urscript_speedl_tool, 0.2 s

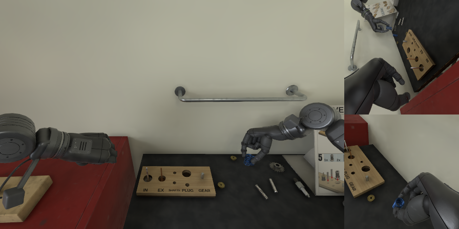R 253 387 402, -30 94 -18, -50 1 87, 9, tips 15 29 124, 16 62 125, 7 44 67, -10 41 59, -22 40 54. L -201 337 340, -4 82 57, -100 0 -6, 9, tips 15 -30 124, 15 -64 126, 7 -44 74, -10 -40 66, -21 -39 60. Base. Head 9 20. Camera 504, -1 48 88, 100 2 0

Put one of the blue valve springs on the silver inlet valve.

speedl(in_tool([0.112, 0.070, 0.032, 0.04, -0.01, -0.09]), a=5) # right
rq_move(255) # right
set_thumb([0.000, 0.000, 0.000]) # right
set_index([0.000, 0.000, 0.000]) # right
set_middle([0.000, 0.000, 0.000]) # right
set_ring([0.000, 0.000, 0.000]) # right
set_little([0.000, 0.000, 0.000]) # right
speedl(in_tool([0.000, 0.002, 0.000, 0.00, 0.00, 0.00]), a=5) # left
rq_move(231) # left
set_thumb([0.000, 0.000, 0.000]) # left
set_index([0.000, 0.000, 0.000]) # left
set_middle([0.000, 0.000, 0.000]) # left
set_ring([0.000, 0.000, 0.000]) # left
set_little([0.000, 0.000, 0.000]) # left
set_base([0.000, 0.000, 0.00])
set_head([0.00, 0.00])
